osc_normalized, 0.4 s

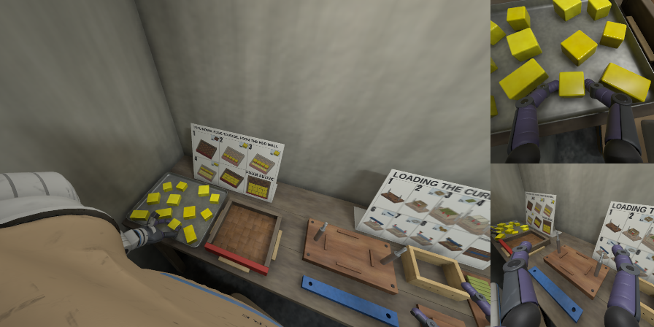R 359 -274 260, 63 77 -14, 77 -63 -1, 126, tips 0 -74 146, 0 74 147. L 208 481 26, 71 4 -70, 6 -100 0, 35, tips 0 25 146, 0 -26 146. Base. Head 33 45. Camera 79 44 730, 59 39 -71, 55 -84 0

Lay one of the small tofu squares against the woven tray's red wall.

[0.000, 0.000, 0.000, 0.000, 0.000, 0.000, -1.00, 0.000, 0.000, 0.000, 0.000, 0.000, 0.000, 0.022, -0.074, 0.227, 0.001, 0.001, -0.033, 0.68, 0.000, 0.000, 0.000, 0.000, 0.000, 0.000, 0.000, 0.000, 0.000, 0.000, 0.000]
